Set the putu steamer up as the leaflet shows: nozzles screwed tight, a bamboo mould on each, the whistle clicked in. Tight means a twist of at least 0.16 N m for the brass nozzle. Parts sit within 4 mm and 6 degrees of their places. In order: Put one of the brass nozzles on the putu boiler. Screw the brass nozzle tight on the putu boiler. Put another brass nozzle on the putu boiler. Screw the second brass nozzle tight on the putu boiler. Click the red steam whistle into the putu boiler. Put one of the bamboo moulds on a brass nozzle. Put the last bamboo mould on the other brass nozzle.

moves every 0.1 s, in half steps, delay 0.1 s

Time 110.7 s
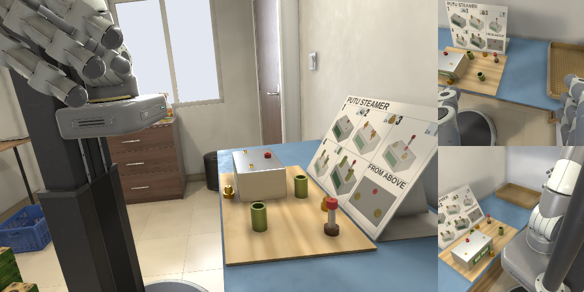C515 R466493330573566518520505402152t500408676i530590678m500590678r470590678e418393400

hold
Ri500503499r500503499
Ri500513494r500513494
Ri500520490r500520490
Ri500527483r500527483
Ri500521485r500521485
Ri500513490r500513490
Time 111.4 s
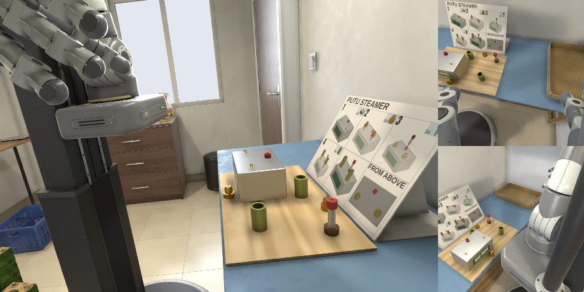C515 R466493330573566518520505402152t500407676i530618663m500590678r470618663e418393400

Ri500507494r500507494
hold
Rt500501500i500501499m500499500r500501499
Rt500509500m500491500
R500500500503502501500t500512500m500488500
Rt500511499m500489499
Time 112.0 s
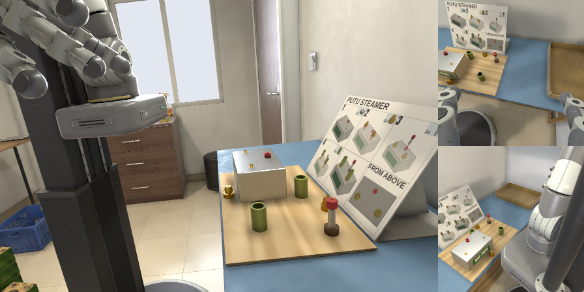C515 R466493330573566518520505402147t500413677i530625657m500584679r470625657e418393400

Rt500509499m500490499
Rt500507500m500489500
Rt500507500m500488500
Rt500507500m500488500
Rt500507500m500488500
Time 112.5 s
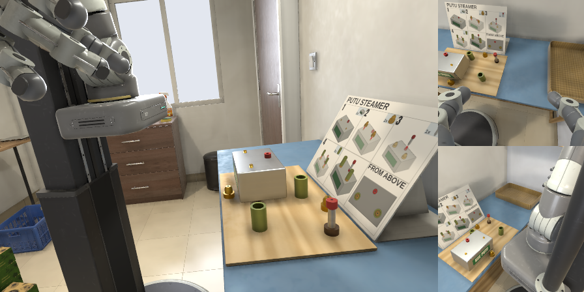C515 R466493330573566518519506402119t500425676i530625657m500567678r470625657e418393400

Rt500508500m500488500
Rt500508499m500488500 B495500500
Rt500509499m500495500 B483500500
Rt500509500m500496500 B468500500
Rt500510500 B456500500
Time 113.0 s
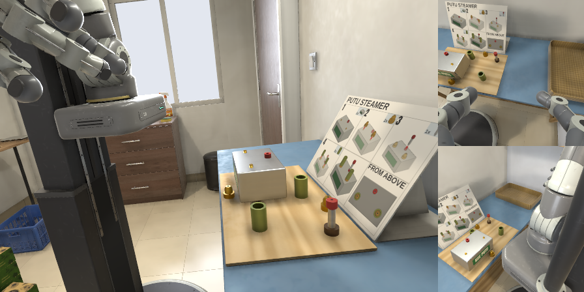C515 R464493330572566518519506402091t500436676i530625657m500550678r470625657e415393400

Rt500510500 B449500500
Rt500501500m500495500 B447500500
Rt500510499i500495504m500479497r500495504 B451500500
Rt500502500i500499500m500497500r500499500 B460500500
Rt500514499i500496503m500488498r500496503 B473500499
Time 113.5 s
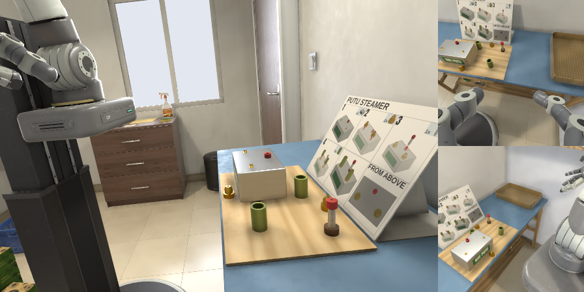C515 R433493334573566518519506402066t500448676i530622659m500537677r470622659e384393404

Rt500501500i500503498m500511501r500503498 B489500499
hold
hold
hold
hold
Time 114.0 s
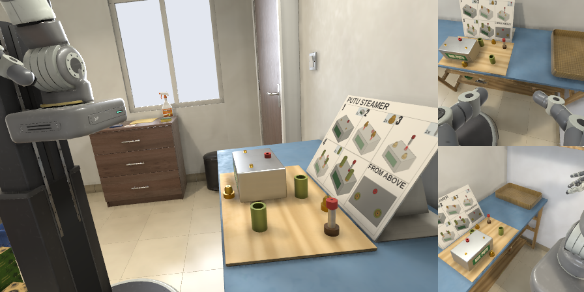C515 R430493335573566518519506402072t500451675i530625657m500546678r470625657e381393405

hold
hold
hold
hold
R522510510506502503500
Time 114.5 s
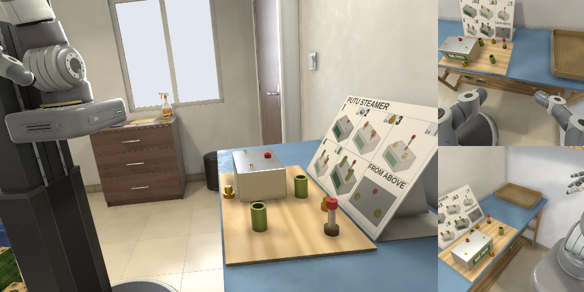C515 R429493335573566518519506402073t500451675i530625657m500547678r470625657e381393405

R548520523513506506500
R570528533519508509500
R580536541524510514500
R588540543526514517500
R591542544526516520500
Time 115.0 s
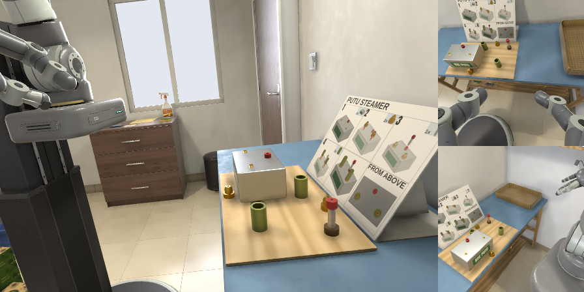C515 R443499342569568524512522403074t500451675i530625657m500547678r470625657e386393404

R591542544527516522500
R592542546526516524500
R593542543525518527500
R594544545524518530500
R594542545521520532500
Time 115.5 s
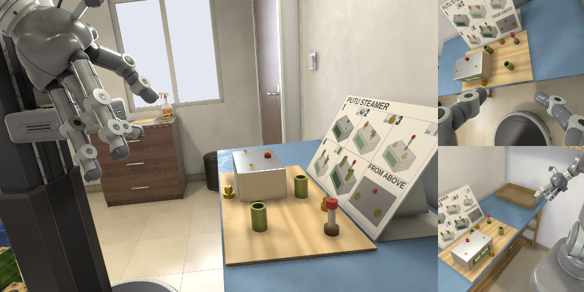C515 R471513356555576534486549414074t500450675i530625657m500547678r470625657e400397398

R593542543518520534500
R592544546513520534500
R592546546509522534500
R592544546506522534500e576528499
R592544546503522533500
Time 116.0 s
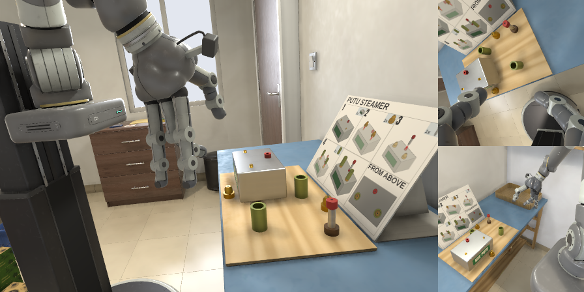C515 R494525367537585538457552426074t500450675i530625657m500547678r470625657e417402396

R591546544499522533500
R592546546495522531500
R593548547491522528500
R592548546487520526500
R589550545485518523500
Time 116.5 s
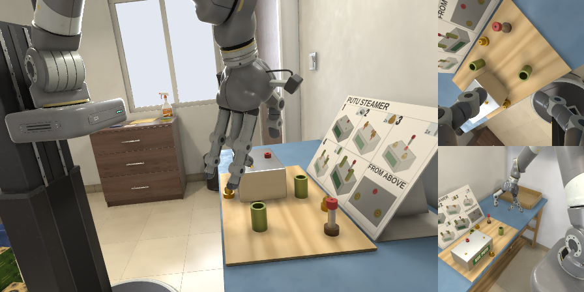C515 R520538380516594532429533438074t500450675i530625657m500547678r470625657e442414401

R584548544485518518500
R550528526489512509500
R514508508
hold
hold
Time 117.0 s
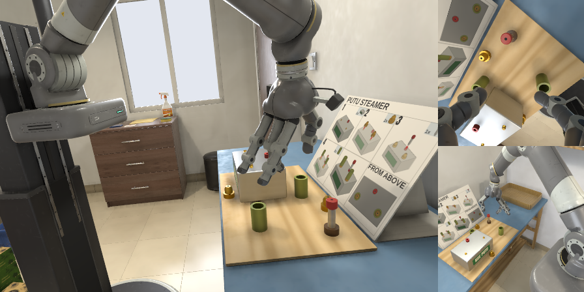C515 R536548389505598521418516445074t500450675i530625657m500547678r470625657e459425411

R502500499500500500500
hold
R500488500t500509500m500492500
R503468501t500512500m500488500
R518480510495502499500t500512500m500488500
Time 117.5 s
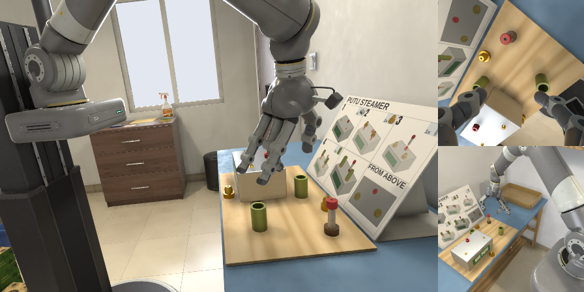C515 R536547389506598521418517445071t500452676i530625657m500546678r470625657e458424411

R540524525488506495500t500512500m500488500
R557560538484508496500t500503500m500495499
R561574541481510499500t500512497i500497503m500481495r500497503
R559576537480510502500t500502500i500500499m500497500r500500499
R554576533482510506500t500512497i500498502m500485496r500498502
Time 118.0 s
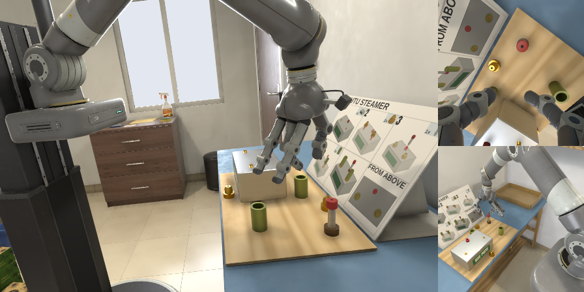C515 R549556396508599508415511449032t500468675i530623659m500524675r470623659e469435423

R549572529489510509500t500499501i500502498m500506502r500502498
R542564524493508509500
R531554517497506506500t500496502m500509503
R519544512i500503497r500503497
R511528507500502500500
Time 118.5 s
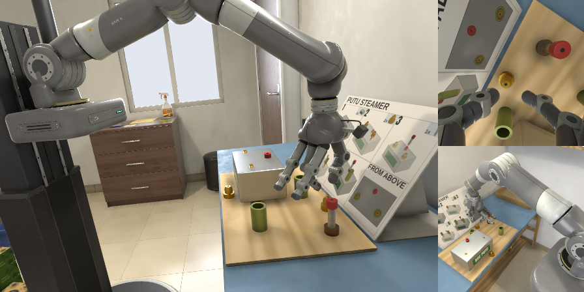C515 R559573403500600500411500455035t500469675i530621660m500528677r470621660e478453430

hold
R500502500500500500500
R500500500
hold
hold
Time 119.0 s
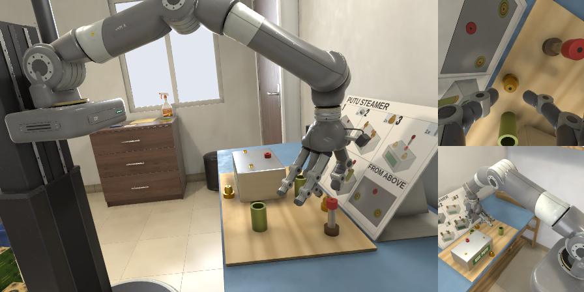C515 R561577404500600500411500455037t500468676i530622660m500529678r470622660e480458430

R501518497
R501538497
R501542497r500504496
R500532500
R498516501
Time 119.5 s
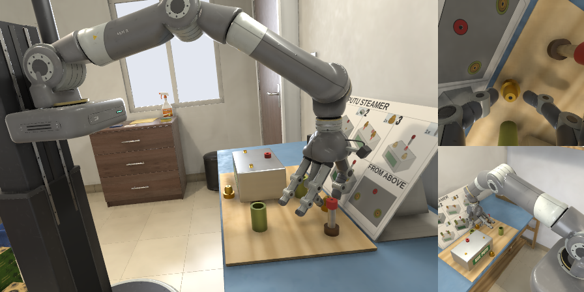C515 R561585403499600500411500455037t500468676i530622660m500529678r470622660e481464429

R500504500
Rr500505496
hold
Rt500504500i500503497m500496500r500502498
Rt500505500m500495500
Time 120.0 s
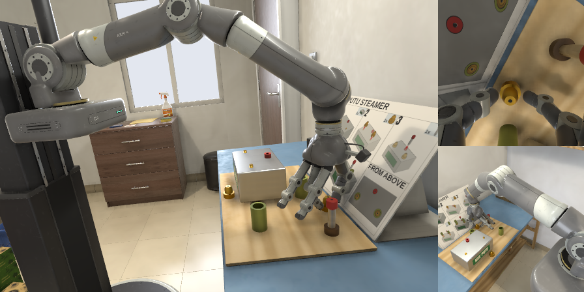C515 R561585403500600500411500455036t500469676i530622660m500528678r470625656e481464429

Rt500505500m500495500
Rt500505500m500495500
Rt500505500m500495500
Rt500505500m500495500
Rt500501500m500499500
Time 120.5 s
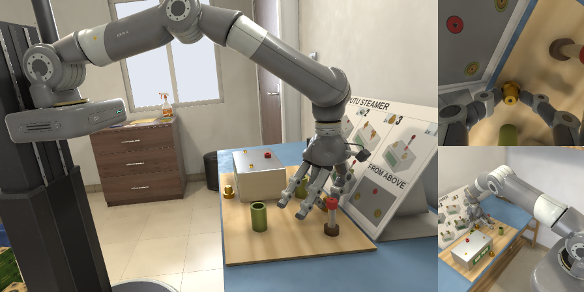C515 R561585403500600500411500455024t500475676i530621660m500522678r470625657e481464429

Rt500504498i500502498m500493497r500497502
R498496501t500505498i500499500m500492497r500494505e499494494
R497474502t500506498i500499501m500492497r500493506
R493446504t500506498i500499501r500494505
R475426517500496500500t500507498i500499500m500491498r500492506
R461422528500484500500t500507498i500498502m500490497r500492506
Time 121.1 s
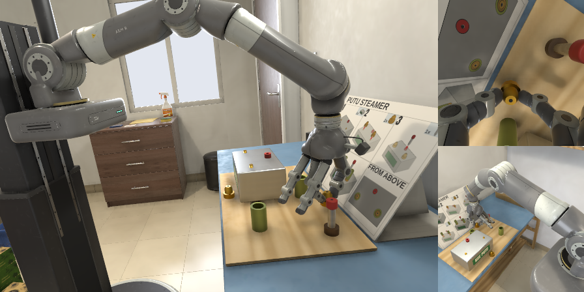C515 R560577404500600500411500455021t500476676i530617663m500521678r470617664e478453430

R461438528500448500500t500508498i500496503m500489497r500492505
R468458521499410503500t500508497i500492505m500488495r500493505
R472472516499394503500t500509497i500494504m500486495r500493504
R475474517501392502500t500510497i500493504m500485495r500493504
R475474517501392502500i500492505e475466466
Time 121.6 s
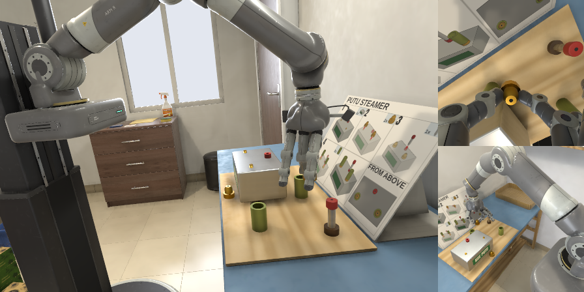C515 R551564410500600499452500412020t500477676i530609669m500520678r470606671e472438429

R476474514501392502500i500492505r500494503
R476478514501392502500i500493504r500495503
R477480516501392502500
R477480516500392500500r500497501
R479480515500394500500
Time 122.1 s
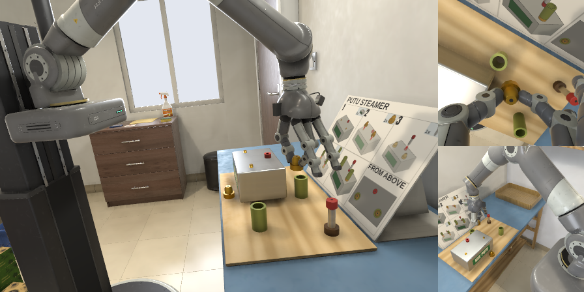C515 R544558414500600500554500416020t500477676i530600675m500520678r470598675e465430421

R476480514501394502500i500498501
R477480516501394502500r500499500
R477482516501392502500e479488468
R479484515501392502500e479490468
R478484513500392500500e481490472
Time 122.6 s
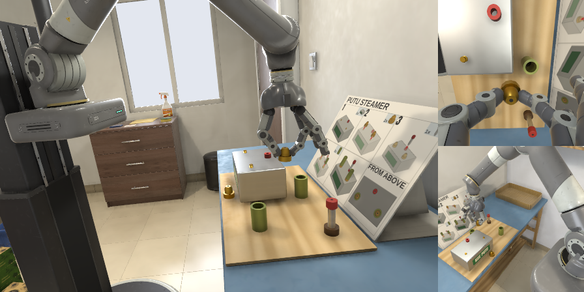C515 R538553419500600500600500505020t500477676i530598675m500520678r470595676e459424413

R477484516500392500500e480490474
R477484516498394501500e481492476
R477484516499394503500
R477484516501392502500
R474486515501392502500
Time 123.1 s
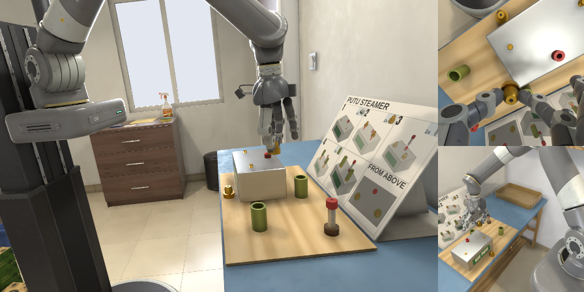C515 R531548423500600500544500590020t500477676i530598676m500520678r470595676e453421406

R474486515500392500500
R473488518500392500500
R472488519501392502500
R473490521501394502500
R470492520500396500500e485500474
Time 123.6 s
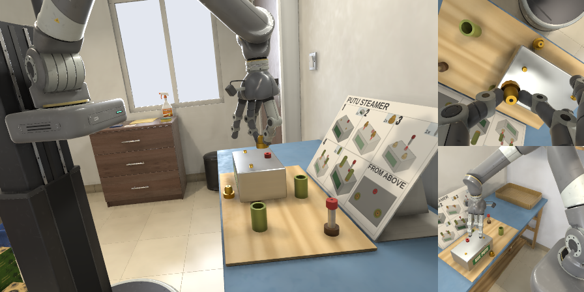C515 R523544428500600500435500576020t500477676i530598676m500520678r470595676e447419399

R470496520500398500500
R473504518501410502500
R479512515501424502500
R485516511500440500500
R493514504500454500500
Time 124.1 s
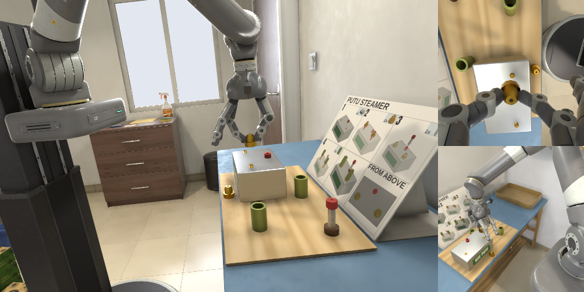C515 R516545433499600500400499505020t500477676i530598676m500520678r470595676e445420394

R497510502500476500500
R500504500
hold
hold
R500520493
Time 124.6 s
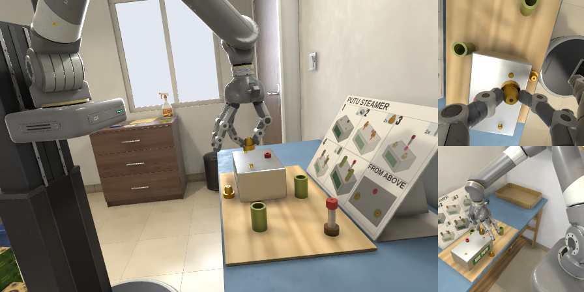C515 R515547434500600500401500483020t500477676i530598676m500520678r470595676e446421393

R502540487
R500548488
R500544493500498500500
R499534498
R500526500
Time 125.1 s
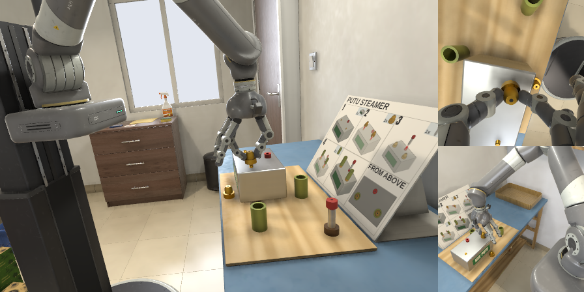C515 R516558431499600500402499483020t500477676i530598676m500520678r470595676e450426392

R499514498
hold
hold
R500506500502542499500t500512496i500499500m500484494
R498506501502584499500m500483494e503476537
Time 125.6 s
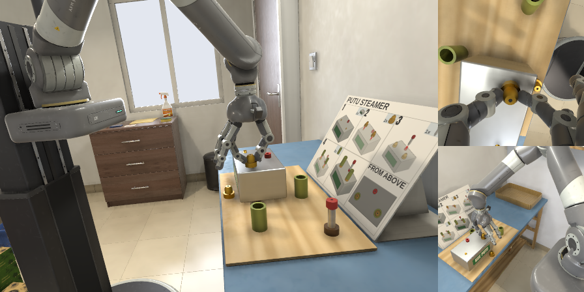C515 R516560431499600500400499496020t500477676i530597676m500520677r470595676e451427392

R498506501500600500500i500499500e509456578
R499504503497606499500i500498501e509460578
R501504502499608498500
R500504500500606500500
R500504500500608500500
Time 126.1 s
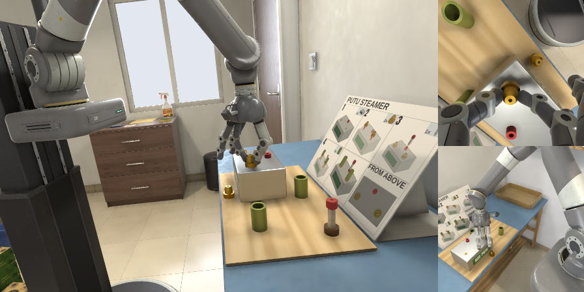C515 R516560431500600500435499576019t500477676i530595676m500520677r470595676e452420406

R501504502499610498500
R500504500497612499500
R500504500498612501500
R500504500500612500500
R500504500500612500500
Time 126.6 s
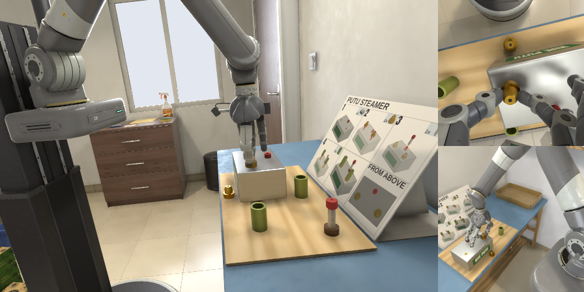C515 R516560431500600500535500593019t500477676i530595677m500519677r470595676e453416416

R500504500498612501500
R500504500498614501500
R500504500498612501500
R500504500500612500500
R500504500500612500500
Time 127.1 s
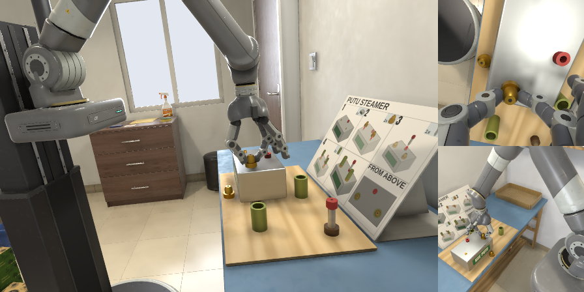C515 R516560431500600500600500501019t500476676i530595677m500519677r470595676e454414430

R500504500499612503500
R500504500499612503500
R500504500500612500500
R498502501500612500500
R498502501500612500500
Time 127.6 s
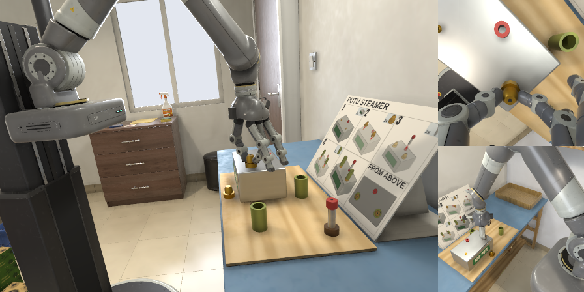C515 R516560431500600500557500418019t500476676i530595677m500519677r470595676e454414439

R498504501500612500500
R498504501501612502500t500513495m500485495
R500502500501612502500
R498502501500612500500
R498502501500612500500
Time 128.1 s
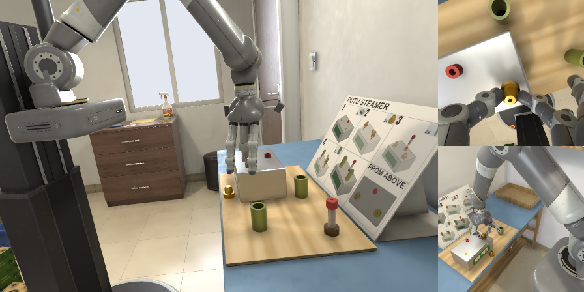C515 R516560431500600500453500412020t500477676i530595677m500519677r470595676e455416453

R498502501500612500500
R498502501500612500500
R498502501500612500500
R500502500500610500500
R500502500500608500500
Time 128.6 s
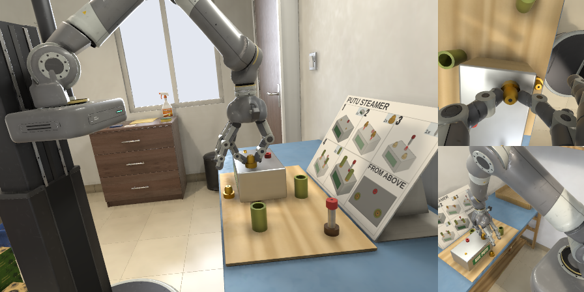C515 R516560431499600500400499501019t500477676i530595677m500519677r470595676e455422467

R498502501499582498500t500506498m500492498
R498502501499538498500t500499500m500499500
R500502500500510500500t500498500m500501500
R500502500t500498500m500503500
Rt500497500m500504500
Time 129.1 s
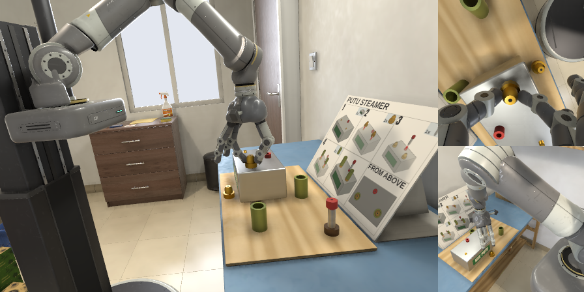C515 R516560431499600500413499549023t500474676i530595677m500521677r470595676e456427476

Rt500496500m500504500
hold
hold
R500496500500452500500i500515492m500501500r500514493
R501492497500404500500i500519490m500501500r500517491
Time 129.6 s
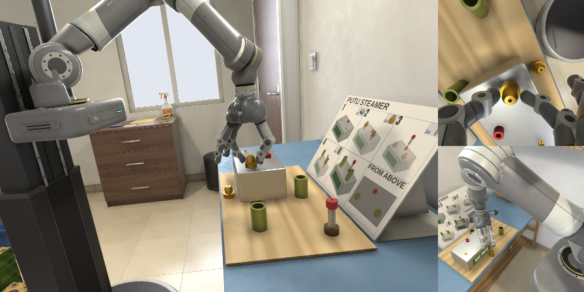C515 R516560432499600500410499543031t500471676i530595676m500525678r470595676e456427476

R501494497502388499500t500501500i500516490r500516490
R501498497502388499500i500513491r500516489
R500500500500390500500i500511491r500513491
R500500500500390500500i500509492m500501501r500509493
R500500500500390500500i500505496
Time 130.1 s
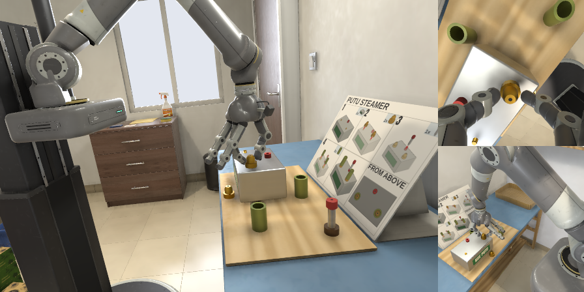C515 R516560431500600500419499441031t500471676i530620662m500526678r470622659e455419462

R502498499500390500500i500503497r500502498
R502498499502390499500
R500500500503390501500i500505496r500502498
R500500500501390502500
R500500500500390500500
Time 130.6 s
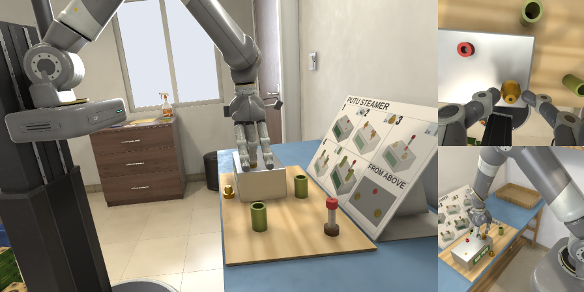C515 R516560431500600500515500401032t500472676i530620661m500527679r470622659e454415449

R500500500500390500500i500504496
R500500500500390500500i500503497r500503497
R500500500501390502500i500503497
R500500500501390502500i500504496
R500500500500390500500
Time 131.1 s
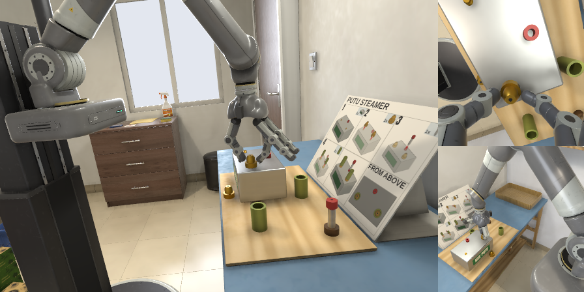C515 R516560431500600500595500468032t500472676i530622660m500527679r470622659e454414437

R498500501500390500500
R498500501501390502500
R500500500501390502500
R500500500500390500500
R500500500502390499500
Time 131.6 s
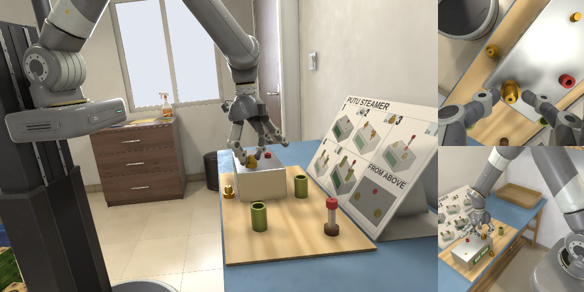C515 R516559431500600500572501569032t500472676i530622660m500527679r470622659e453414425

R500500500501390502500
R499500498500390500500
R498500501500392500500
R498500501500394500500
R500500500500396500500
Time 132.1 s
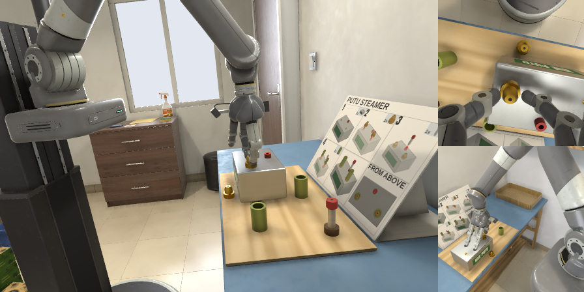C515 R516559432500600500473500596032t500472676i530622660m500527679r470622659e452417414

R500502500500396500500
R500502500500394500500
R497500499501394502500t500503500i500503497m500497500r500503497e496530438
R499500498501394502500t500506500m500494500e492552403
R501502497500394500500m500494500e489572390
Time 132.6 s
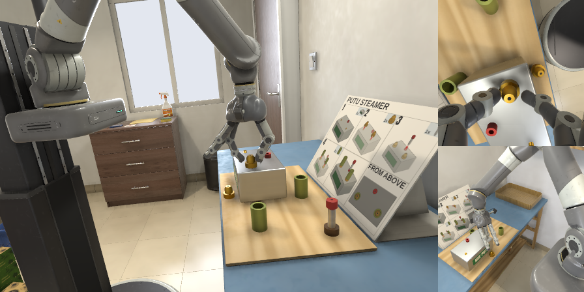C515 R515560432499600500403499525029t500473676i530621660m500525679r470622660e451422402

R502500499502426499500t500501500m500494500r500503497e492558423
R501500502502472499500m500494499
R499500503500496500500t500503499m500497499
Rt500508497i500502498m500491496r500502498
Rt500512496i500498501m500485494r500498502
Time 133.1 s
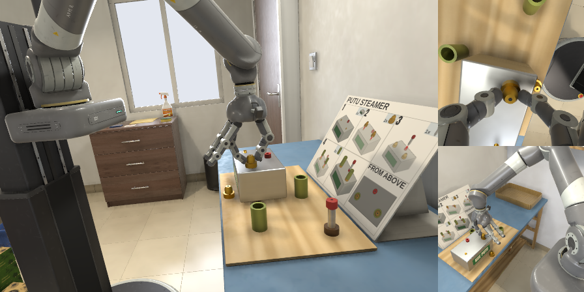C515 R516560431500600500402500481022t500475676i530621661m500521679r470621660e450432386

R498500501500534500500t500513495i500494504m500481492r500494505e503478528
R498500501500578500500t500512496i500494505r500492506e507448568
R499500503500600500500i500496503m500482493r500492506e508450572
R499498503500604500500i500498501r500494504
R499498503500602500500r500494504
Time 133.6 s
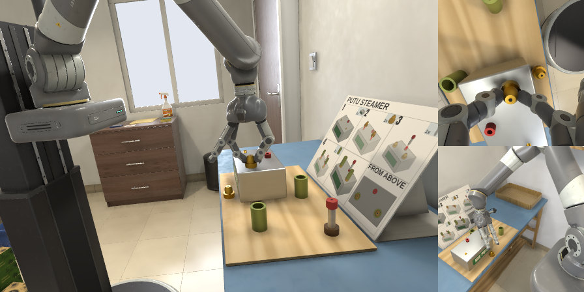C515 R516560431500600500408500540019t500477676i530610669m500519678r470612668e451424397

R501498502500602500500
R501498502500602500500i500502498r500495503
R501498502500604500500
R501498502500606500500
R501498502500608500500r500497502
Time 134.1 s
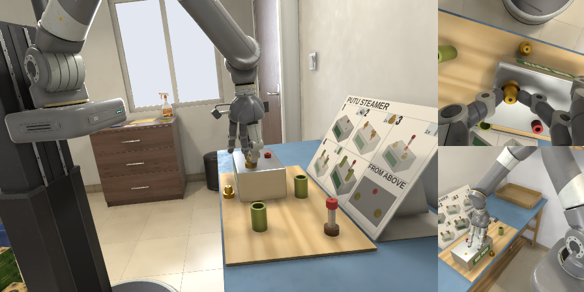C515 R516560431500600500485500599019t500477676i530602674m500519678r470605672e452420406

R501498502500606500500
R501500502500606500500
R500498500500606500500
R500498500500606500500r500501499
R500500500500606500500
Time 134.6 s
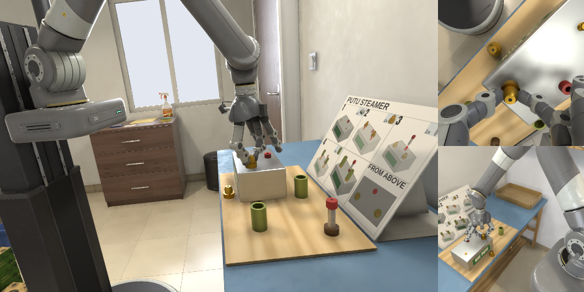C515 R516560431500600500584500554019t500477676i530602674m500519678r470602674e453416419

R500500500500606500500e504496530
R500498500500606500500r500498501
R500498500500606500500
R500500500500606500500
R500500500500606500500r500497501
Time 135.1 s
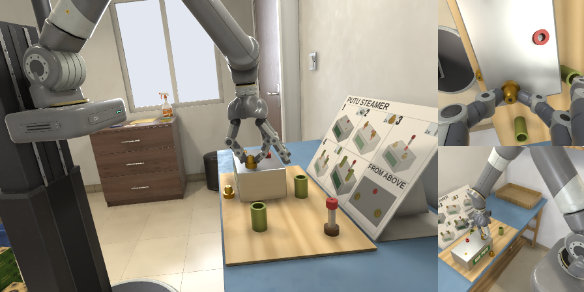C515 R516560431500600500593500464019t500477676i530602674m500519678r470601674e453415426

R500498500500606500500
R500498500500606500500
R500500500500608500500r500497501
R498500501498606501500r500496502
R498500501498606501500
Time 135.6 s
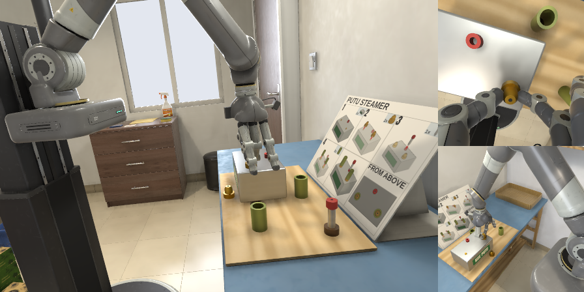C515 R516560431500600500515500401019t500477676i530602674m500519678r470597675e454414438

R498500501500606500500
R498500501500606500500
R498500501498606501500e500506539
R498500501498606501500
R498500501500606500500
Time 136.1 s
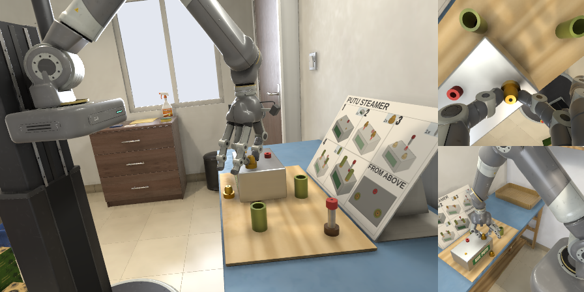C515 R516560431499600500416500446019t500477676i530602674m500519678r470595677e455416452

R498500501500606500500
R498500501500604500500
R498500501498578501500t500506498i500503498m500491497
R498498501498538501500t500501500i500501500m500499500
Rt500499500m500502500
